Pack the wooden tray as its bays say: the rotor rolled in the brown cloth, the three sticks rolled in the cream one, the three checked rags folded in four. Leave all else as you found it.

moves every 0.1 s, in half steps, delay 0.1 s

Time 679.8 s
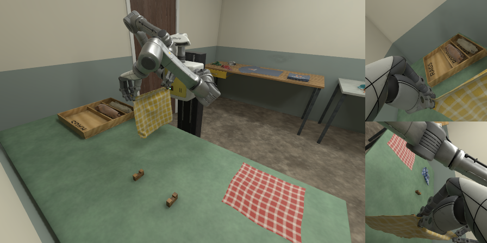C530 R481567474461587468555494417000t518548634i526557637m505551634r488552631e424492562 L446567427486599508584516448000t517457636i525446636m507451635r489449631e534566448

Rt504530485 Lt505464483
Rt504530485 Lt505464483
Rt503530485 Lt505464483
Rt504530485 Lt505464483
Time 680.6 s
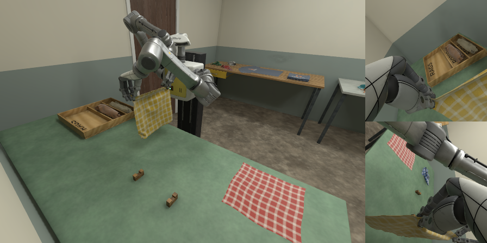C530 R481567474461587468555494417000t518548634i526557637m505551634r488552631e424492562 L446567427486599508584516448000t517457636i525446636m507451635r489449631e534566448

Rt503530485 Lt505464483
Rt504530485 Lt505464483
Rt503530485 Lt505464483
R506508502t503530485 L503506500t505464483
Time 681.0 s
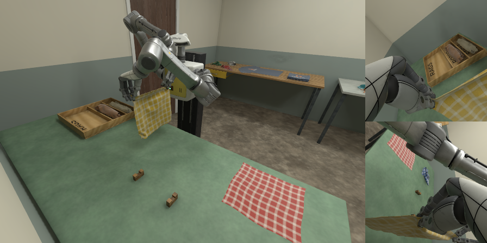C530 R481567474461587468555494417000t518548634i526558637m505550634r488552631e424492562 L446567427486599508584516448000t517457636i525446636m507451635r489449631e534566448

R514526498t503530485 L509520495t505464483
R517540498t503530485 L513532490t505464483
R514544498t503530485 L509536492t505464483
R509544502t503530485e520508480 L502536497t505464483
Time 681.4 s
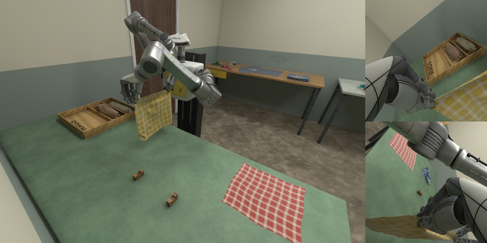C530 R483572473461587468555494417000t518548634i526557637m505550634r488552631e426493559 L448571426486599508584516448000t517457636i525446636m507451635r489449631e536569448

R502542507t504530485 L499536502t505464483
R496540512t504530485 L494536505t505464483
R489538517t504530485 L484536511t505464483
R481536521t503530485 L477536517t505464483
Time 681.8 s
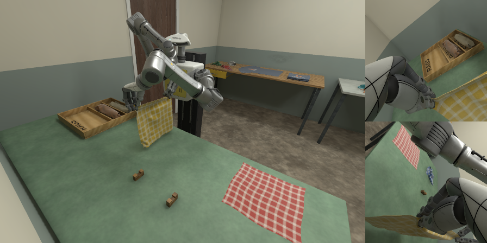C530 R483582473461587468555494417000t518548634i526557637m505550634r488552631e430494556 L448579426486599508584516448000t517457636i525446636m507451635r489449631e538574447

R476534524t503530485 L471534521t505464483
R474532528t503530485 L470532522t505464483e487516500
R474532528t503530485 L470532522t505464483
R474532528t503530485 L472530524t505464483
